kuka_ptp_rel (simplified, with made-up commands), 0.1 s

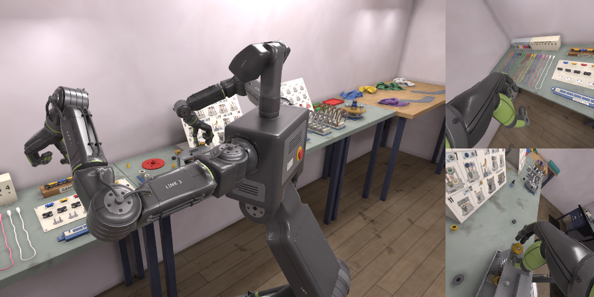R joints 106 35 -121 88 93 -104 162, 480 -304 154, 0 0 -100, -43 -91 0, 37, tips 15 21 124, 24 73 125, 6 73 126, -10 41 64, -21 39 58. L joints 98 79 -64 105 75 -94 55, 459 434 375, 9 -15 -98, -86 -51 0, 23, tips 17 -20 107, 16 -73 108, 6 -44 74, -10 -40 66, -22 -39 60. Torso joints 446. Base. Camera -314 852 769, 46 -78 -42, -86 -50 -1

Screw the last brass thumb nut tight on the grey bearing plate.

R: PTP_REL {A1 1.37, A2 2.58, A3 -0.96, A4 5.78, A5 -6.47, A6 3.44, A7 -7.84}
R: GRIP(37.1)
L: PTP_REL {A1 0.01, A2 -0.07, A3 -0.01, A4 -0.05, A5 -0.03, A6 -0.03, A7 0.00}
L: GRIP(23.3)
